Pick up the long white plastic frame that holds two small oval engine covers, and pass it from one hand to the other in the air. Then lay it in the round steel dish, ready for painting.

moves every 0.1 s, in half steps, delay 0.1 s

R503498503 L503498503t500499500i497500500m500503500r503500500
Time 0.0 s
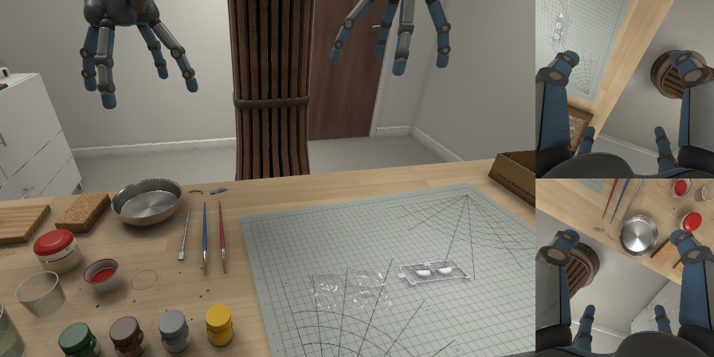C532 R434541405502600498401502513195t500390679i609500679m500609679r391500679e366485486 L564532420496600497401497515195t500610679i610500679m500390679r390500679e494484494

L503498503t500495501i492500502m500508502r508500502
Lt500476508i484500505m500516505r516500505
Lt500476507i484500504m500516504r516500504
Lt500475506i487500503m500516504r513500503
Lt500471502i492500501m500516503r508500501
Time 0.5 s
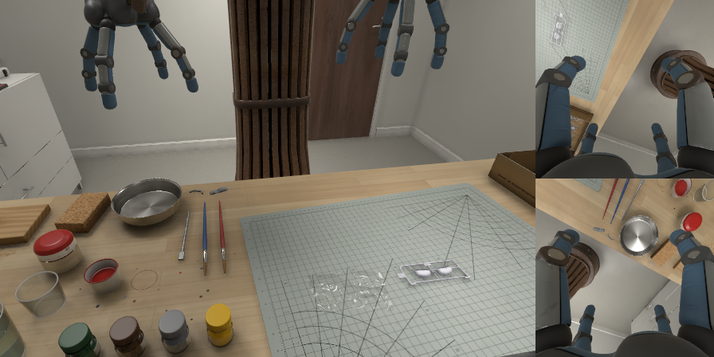C532 R434541405502600498401502513195t500390679i609500679m500609679r391500679e366485486 L564532420496600497401497515168t500591685i597500683m500403683r403500683e494484494

Lt500468498i494500500m500516502r506500500
Lt500468496i494500500m500516501r506500500
Lt500469493i495500500m500516501r505500500
Lt500470490i495500500m500516500r505500500
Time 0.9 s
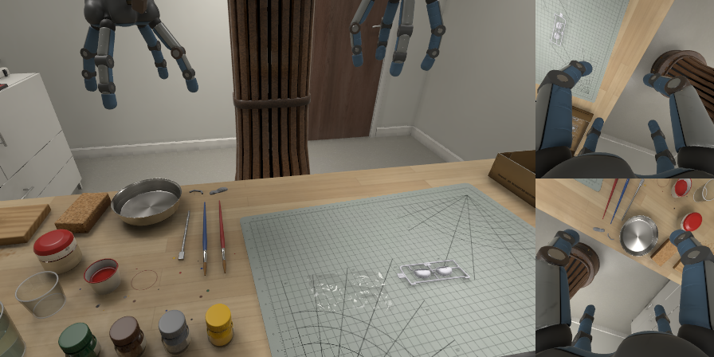C532 R434542405502600498401502513195t500390679i609500679m500609679r391500679e366485486 L564532420496600497401497515106t500550684i586500683m500424685r414500683e494484494

Lt500471487i495500499m500516499r505500499
Lt500474486i495500499m500515499r505500499
Lt500480489i496500499m500513499r504500499
Lt500483491i495500499m500511500r505500499
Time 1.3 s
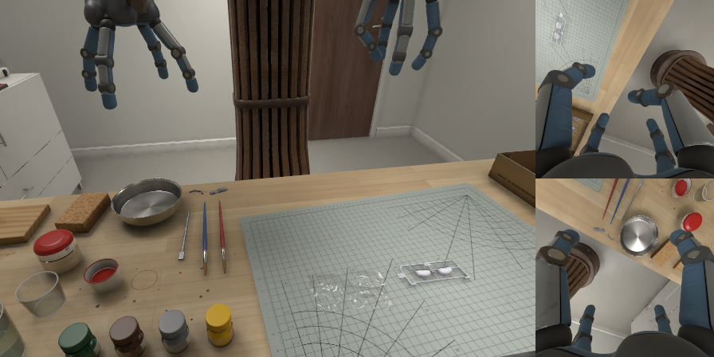C532 R434542405502600498401502513195t500390679i609500679m500609679r391500679e366485486 L564532420496600497401497515057t500517671i581500683m500441685r419500683e494484494

Lt500485492i495500499m500511500r505500499
Lt500486492i495500499m500511500r505500499
L503498505t500486491i495500499m500511499r505500499
Lt500485487i495500499m500512498r505500499
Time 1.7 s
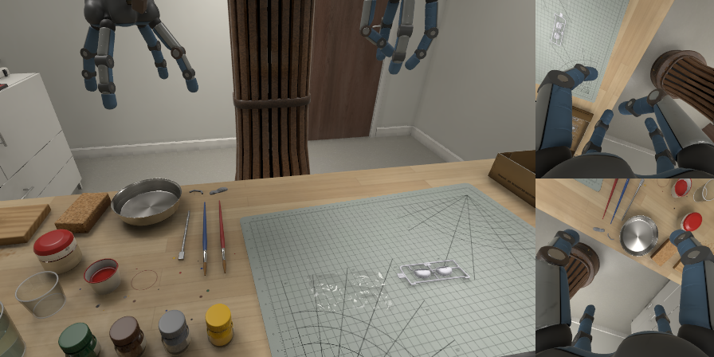C532 R434542405502600498401502513195t500390679i609500679m500609679r391500679e366485486 L564532420496600497401497515023t500496660i575500681m500454685r425500681e494484494

Lt500484478i495500498m500512497r505500498
Lt500485479i496500498m500512497r504500498
Lt500486480i497500498m500511497r503500498
Rt500488493i499500499m500511494r501500499 Lt500489482m500511497
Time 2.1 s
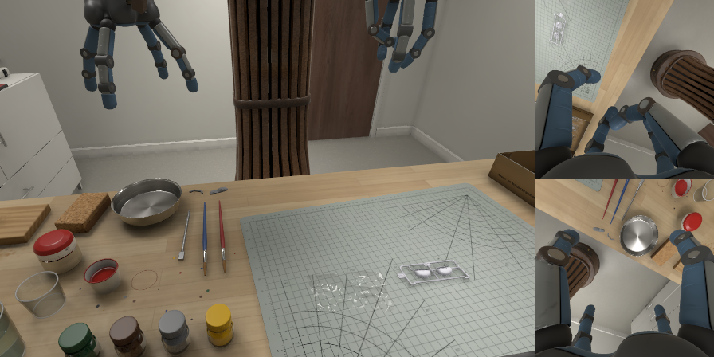C532 R434541405502600498401502513195t500390679i609500679m500609679r391500679e366485486 L564532420496600497401497515000t500475636i568500679m500470682r432500679e494484494

Rt500480489i484500505m500513494r516500505 Li499500500m500509498r501500500
Rt500478487m500514493 Lm500506498
Rt500479485i484500504m500514492r516500504 Lt500500496m500503499
Rt500485489i484500503m500512493r516500503 Lt500500498
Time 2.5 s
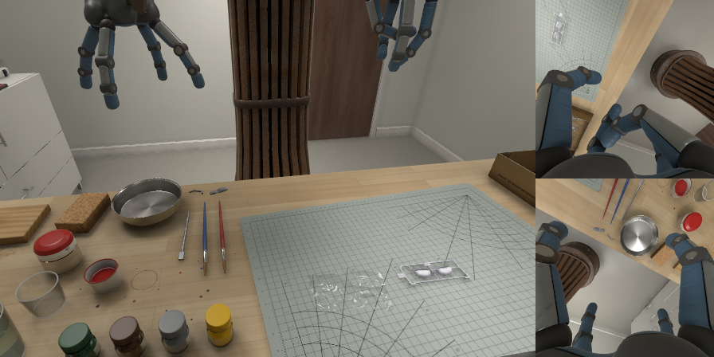C532 R434542405502600498401502513195t500372669i599500682m500621674r401500682e366485486 L564532420496600497401497515000t500466621i567500679m500479679r433500679e494484494

Rt500492493i484500503m500511493r516500503
Ri484500502m500510493r516500502 Lt500500501
Ri484500501m500508493r516500501 Lt500500501
Ri484500501m500506495r516500501 Lt500500502
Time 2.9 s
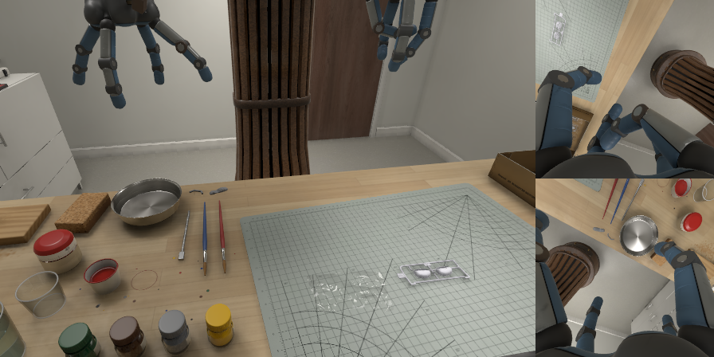C532 R434542405502600498401502513195t500359658i581500686m500634665r419500686e366485486 L564532420496600497401497515000t500466619i567500679m500480679r433500679e494484494

Ri484500500r516500500 Lt500499502
Ri484500499r516500499
Ri484500499r516500499
Ri484500498r516500498
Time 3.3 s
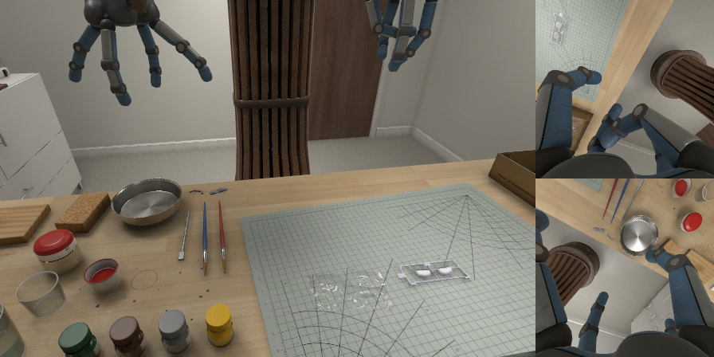C532 R434542405502600498401502513195t500359658i562500686m500640661r438500686e366485486 L564532420496600497401497515000t500466622i567500679m500480679r433500679e494484494

Ri487500497r513500497
Ri491500498r509500498
R503496503i494500497r506500497
R503494505i494500497r506500497
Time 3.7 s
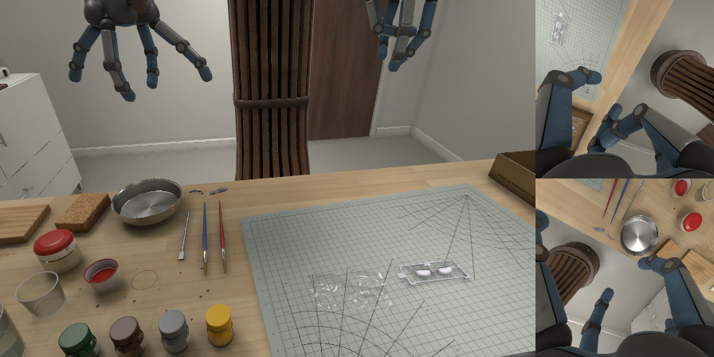C532 R434542405502600498401502513195t500359658i545500683m500640661r455500683e366485486 L564532420496600497401497515000t500465622i567500679m500480679r433500679e494484494

hold
Ri496500497r504500497
hold
Ri498500499r502500499
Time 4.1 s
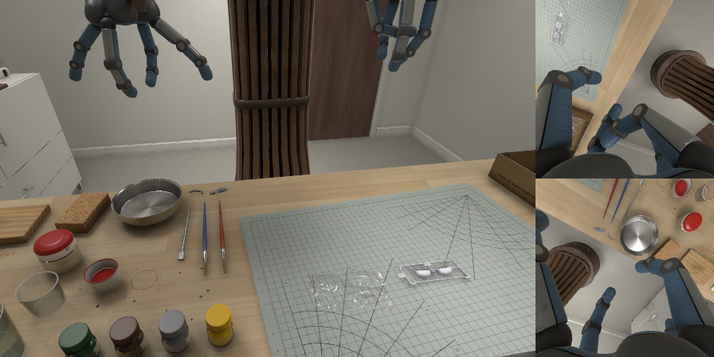C532 R435541405502600498401502513195t500359658i538500679m500640661r462500679e366485486 L564532420496600497401497515000t500465622i567500679m500480679r433500679e494484494

L503504495498504499500e503494497
L504512483495510495500e499486502
L504522468492518492500t500500501e500494500
L504528458489522488500e501514498
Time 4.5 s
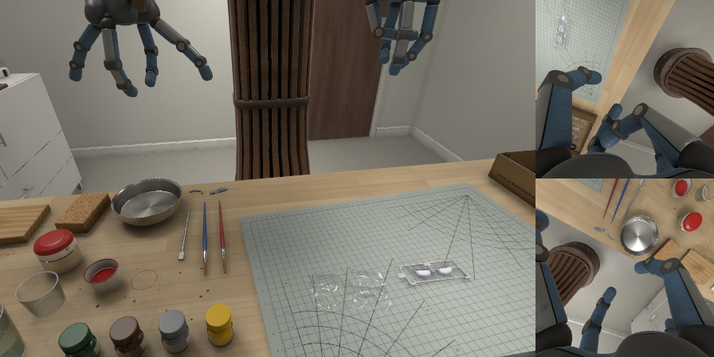C532 R435541405502600498401502513195t500359658i537500679m500640661r463500679e366485486 L564535416499600494403501523000t500465622i567500679m500480679r433500679e494482494

L504532451486524487500t500501500
L504536450484526485500t500500499
L506536449484528485500e505558497
L506536449484528487500
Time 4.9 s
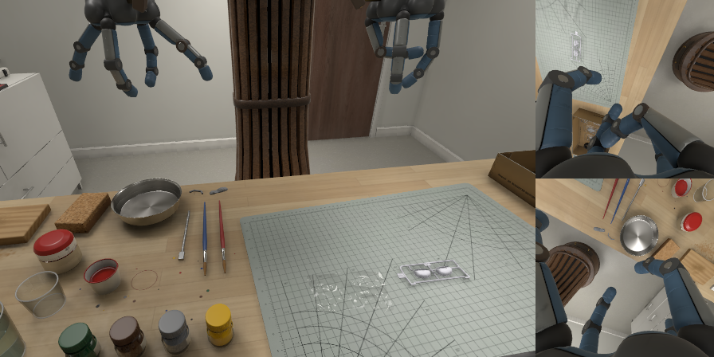C532 R435541405502600498401502513195t500359658i537500679m500640661r463500679e366484486 L565542404507598484409513540000t500466622i567500679m500480679r433500679e494490494

L506536449484528487500
L506536449484528485500t500500501
L508538449484528485500
L507538447484528485500
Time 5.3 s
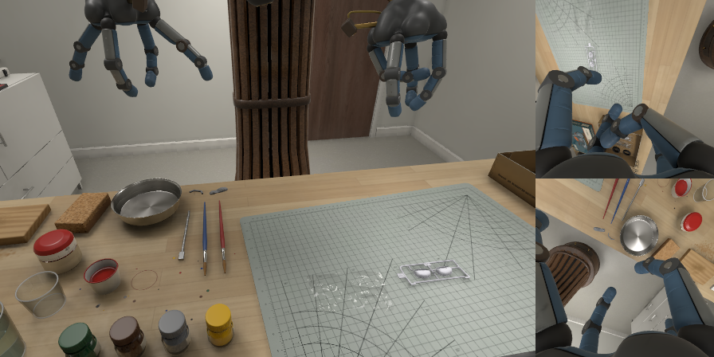C532 R435541405502600498401502513195t500359658i537500679m500640661r463500679e366484486 L566549393512596474420525554000t500465622i567500679m500480679r433500679e495498494

L507536447484528485500
L506536449484528485500t500500499e514540497
L506536449484528487500e516538496
L506536449484528487500e519542495
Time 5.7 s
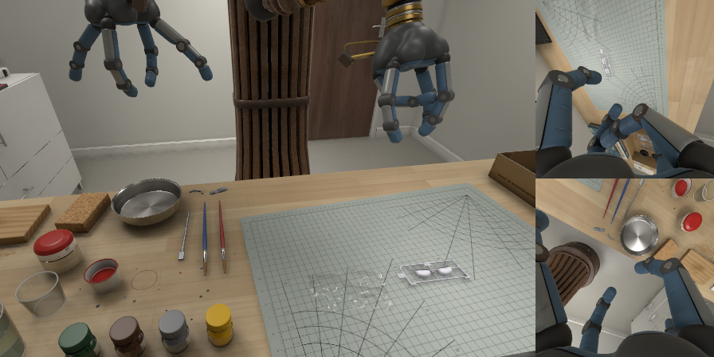C532 R435541405502600498401502513195t500359658i537500679m500640661r463500679e366484486 L567558380515591461436539566000t500465622i567500679m500480679r433500679e498507494

L508538449484528485500t500500501e523546494
L508538449484528485500e525544494
L508538449484528487500
L508536449484528487500t500500499
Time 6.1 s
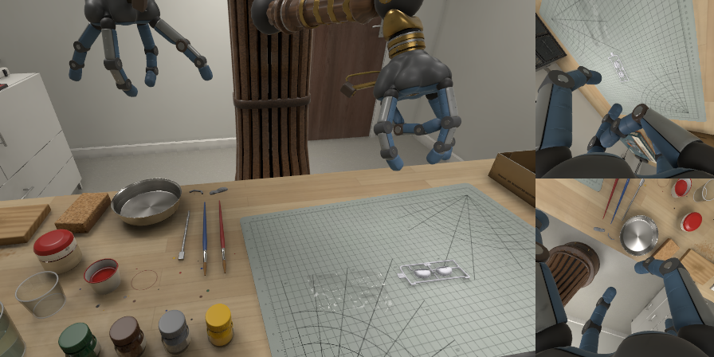C532 R435541405502600498401502513195t500359658i537500679m500640661r463500679e366484486 L568567366515584448458553574000t500465622i567500679m500480679r433500679e504517492

L508536449484528485500
L506538449484528485500
L506538451484526487500e540536486
L507538453487524489500t500500501
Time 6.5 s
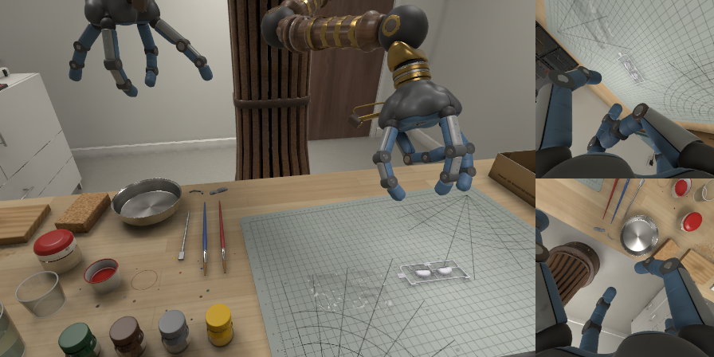C532 R435541405502600498401502513195t500359658i537500679m500640661r463500679e366485486 L570575354512577437479564574000t500465621i567500679m500480679r433500679e511526490

L506540459487520491500
L504544468490516494500
L505546480493510496500
L503540489
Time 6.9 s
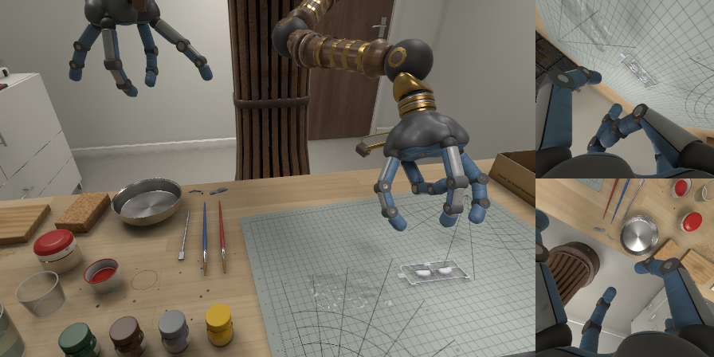C532 R435541405502600498401502513195t500359658i537500679m500640661r463500679e366485486 L570583347508573432491569572000t500465622i567500679m500480679r433500679e517531489

L503534495498502500500
L501524498e516502492
L502516500
hold
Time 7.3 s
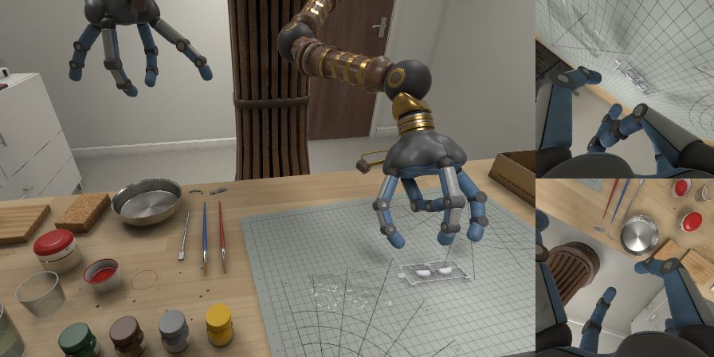C532 R435541405502600498401502513195t500359658i537500679m500640661r463500679e366485486 L570590345507572431492569572000t500465622i567500679m500480679r433500679e521534488

hold
hold
hold
L505516503500498500500
L508534500500496500500t500500501
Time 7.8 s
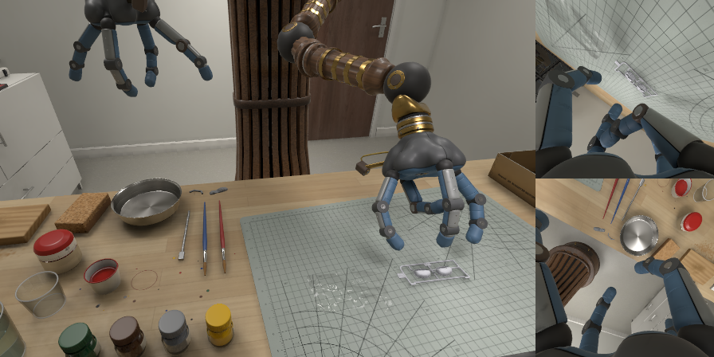C532 R435541405502600498401502513195t500359658i537500679m500640661r463500679e366485486 L570591345507572431492569572000t500465622i567500679m500480679r433500679e521534488

L508540500500496500500t500500502
L505536503500496500500t500500502
L501530504t500501499
L501524504
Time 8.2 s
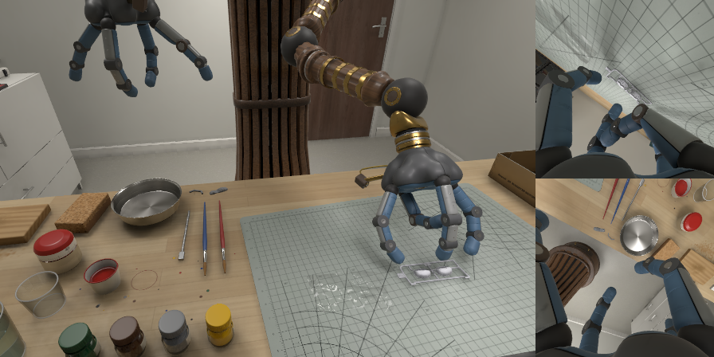C532 R435541405502600498401502513195t500359658i537500679m500640661r463500679e366485486 L572599344510572432490569572000t500465624i567500679m500480679r433500679e523537488

L501518504
L501514504
Lt500500501
Lt500499501
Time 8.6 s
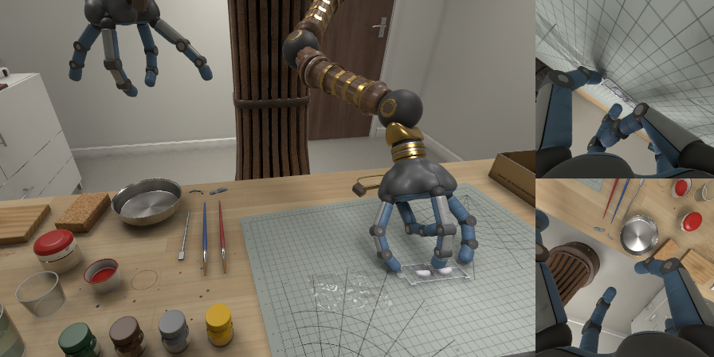C532 R435541405502600498401502513195t500359658i537500679m500640661r463500679e366485486 L571604345510572432490569572000t500466622i567500679m500480679r433500679e525539489

hold
Lt500500499
hold
hold
Li495500500r505500500
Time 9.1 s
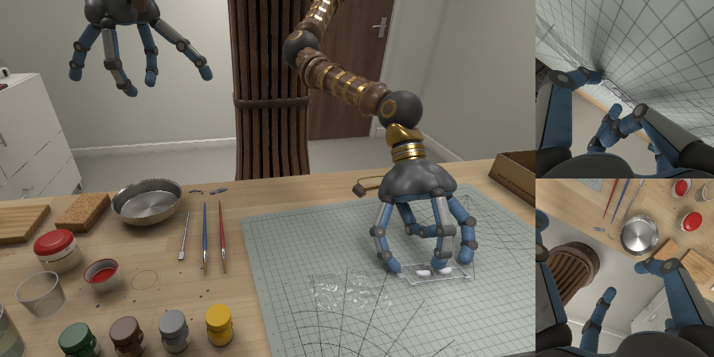C532 R435541405502600498401502513195t500359658i537500679m500640661r463500679e366485486 L571604344510572432490569571000t500466622i567500679m500480679r433500679e525540489

Lt500500501
Li495500500r505500500
Lt500500501i495500500r505500500
Lt500500499i495500500r505500500
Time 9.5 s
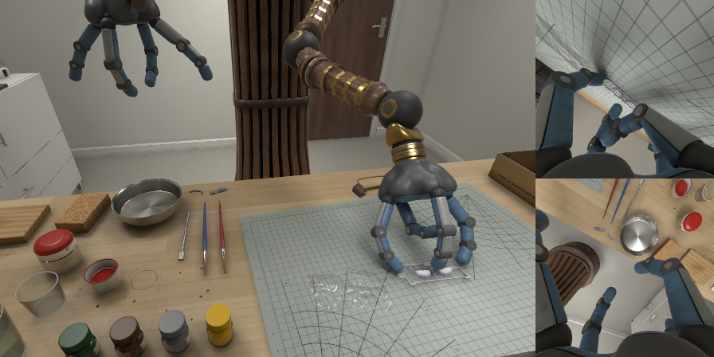C532 R435541405502600498401502513195t500359658i537500679m500640661r463500679e366485486 L571604344510572432490569571000t500466623i562500679m500480679r438500679e525540489

Li495500500r505500500
Li495500500r505500500
Li495500500r505500500
Lt500500501i495500500r505500500
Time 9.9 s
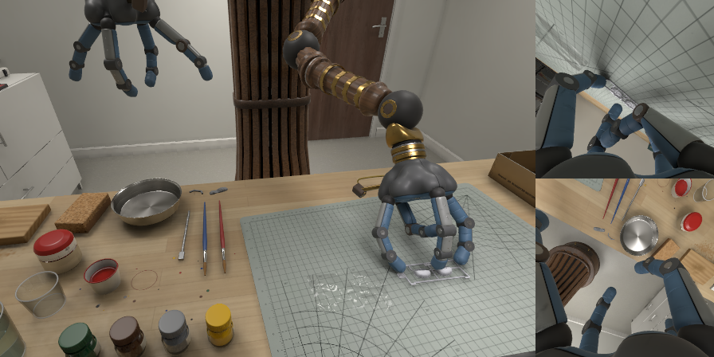C532 R435541405502600498401502513195t500359658i537500679m500640661r463500679e366485486 L571604344510572432490569571000t500466622i557500679m500480679r443500679e525540489

Li495500500r505500500
Lt500500502r505500500
Lt500500499i494501499r506500499
L502498501i493501499r507501499
L502486501e502488491
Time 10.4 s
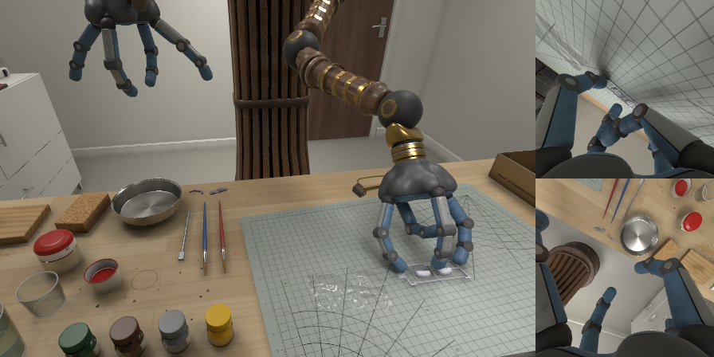C532 R435541405502600498401502513195t500359658i537500679m500640661r463500679e366485486 L571604344510572431490569571000t500466623i555500680m500480679r445500680e525540489

L500472502e496482491
L501458504t500500502e494482493
L501454504e496482493
L503456503e496480493
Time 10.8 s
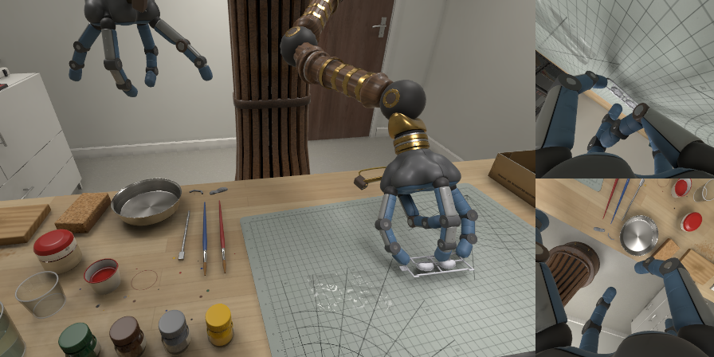C532 R435541405502600498401502513195t500359658i537500679m500640661r463500679e366485486 L572597345510572431490569571000t500466623i555501680m500480679r445501680e523537489

L500464502
L502478501
hold
L503498503
